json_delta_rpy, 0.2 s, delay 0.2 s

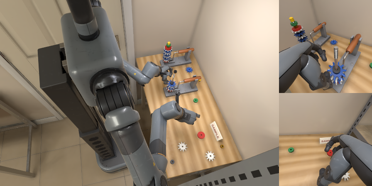R 420 -184 169, 15 37 -92, 78 -61 -12, 31, tips 17 14 110, 27 79 112, 6 44 75, -13 40 66. L 426 78 136, 28 -31 -91, -60 -79 8, 17, tips 17 -23 108, 26 -69 109, 6 -44 74, -13 -40 66. Base. Camera 72 -495 1129, 13 47 -87, 95 -30 -2

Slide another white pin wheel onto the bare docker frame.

{"right": {"position": {"x": 9.5, "y": -42.1, "z": -12.0}, "rotation": {"roll": -0.1, "pitch": -0.4, "yaw": -6.7}, "grip": 0.35}, "left": {"position": {"x": 23.1, "y": 26.8, "z": 24.6}, "rotation": {"roll": -1.2, "pitch": 1.6, "yaw": 6.4}}}
